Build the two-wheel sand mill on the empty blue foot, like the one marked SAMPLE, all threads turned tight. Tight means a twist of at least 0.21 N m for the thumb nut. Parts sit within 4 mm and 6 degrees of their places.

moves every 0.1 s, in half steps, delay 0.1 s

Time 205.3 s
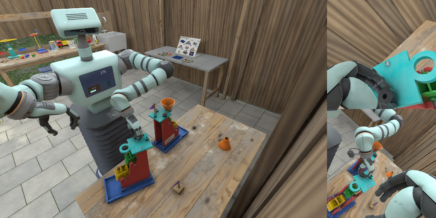C536 R422573334491600505575503566034t513516604i520563605m506562605e350562335 L460637387499600499430500572022t513479604i520444606m505443605e503577453

L501498506497608498500e544524581
L501498506498612499500i498510497
L501498503498612499500
L500498500497606501500
L501496498497602501500
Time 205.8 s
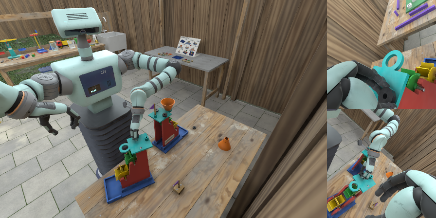C536 R422573334491600505575503566034t513516604i520563605m506562605e350562335 L460637388500600500526500597022t513479605i520444606m506444605e510578468

L503496499497602501500
L503496499497604501500
L499496502497608501500
L498496503497610501500
L498496503497590501500t500491498i499505499m500503499
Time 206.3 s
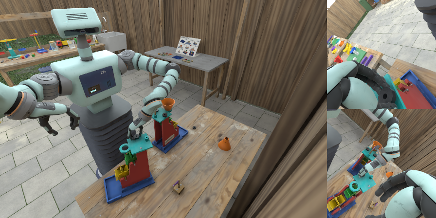C536 R423573334491599505575503566034t513516604i520563605m506562605e350562335 L460637387499600499598501521022t513479605i520444606m506444605e505585459

L498496503500546500500t500499500i500501500m500501500
L498496503501514498500t500501500i500499500m500499500
L499496504498504499500t500501500i500498500m500498500
L499496504498502499500t500502500i500498500m500497500
L501496503t500502500i500497500m500497500
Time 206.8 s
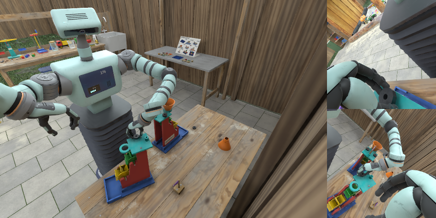C536 R423573334491600505575503566034t513516604i520563605m506562605e350562335 L460637387499600498600501499026t513481605i520442606m506442605e503586455

Lt500507500i500492500m500493500
hold
Lt500504500
hold
Lm500499500
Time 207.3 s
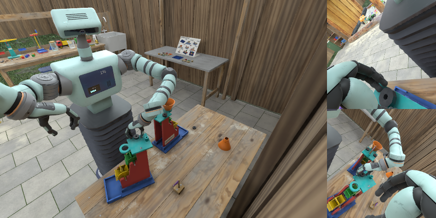C536 R423573334491599505575503566034t513516604i520563605m506562605e350562335 L460636387499600498600501499040t513487605i520434606m506435606e503586455

L499498504500496500500
L501498503502458501500
L501498503502416501500
L501498506500396500500
L501498506499392502500
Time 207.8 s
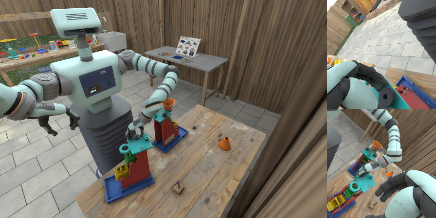C536 R423573334491599505575503566034t513516604i520563605m506562605e350562335 L460637387501600499587500550040t513487605i520434606m506434606e508583464

L499496504499396502500
L498496503501404503500
L496498502501402503500e500506500
L497498501501396503500t500499500i500502500m500501500
L500496500499390502500t500494500i500507500m500506500
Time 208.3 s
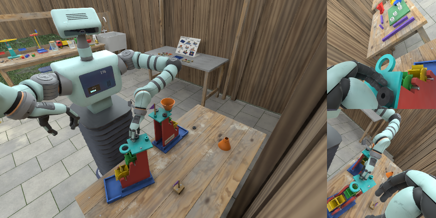C536 R422573334491599505575503566034t513516604i520563605m506562605e350562335 L460637388499600500508500600040t513487605i520434606m506434606e510578467

L502494501499388502500
L500494500500390500500t499495500i500507500m500506500
L499496502501392498500t499494500i500508500m500506500
L499498502501418498500i500508500m500506500
L502498501501460498500t500494499i500506499m500506499
